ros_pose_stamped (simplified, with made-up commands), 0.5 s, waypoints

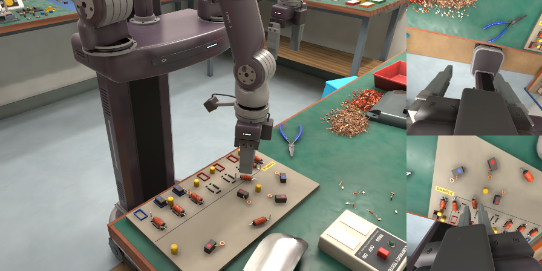R 437 -102 54, 0 -1 -100, 53 -85 1, 19. L 289 216 202, -1 0 -100, 0 -100 0, 94. Base. Camera 819 -596 526, -61 58 -54, 69 72 -1
right_pose: {position: {x: 0.4372, y: -0.1018, z: 0.0543}, orientation: {x: 0.961, y: 0.278, z: 0.000, w: 0.004}}
right_gripper: {position: 0.0188}
left_pose: {position: {x: 0.2886, y: 0.2160, z: 0.2017}, orientation: {x: 1.000, y: 0.000, z: -0.003, w: 0.002}}
left_gripper: {position: 0.0940}
base: {forward: 0.0000, left: 0.0000, turn_left: 0.000}

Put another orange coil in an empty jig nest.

right_pose: {position: {x: 0.4386, y: -0.1014, z: 0.0269}, orientation: {x: 0.960, y: 0.282, z: 0.000, w: -0.001}}
left_pose: {position: {x: 0.2885, y: 0.2159, z: 0.2017}, orientation: {x: 1.000, y: 0.000, z: -0.003, w: 0.001}}
base: {forward: 0.0001, left: 0.0000, turn_left: 0.000}
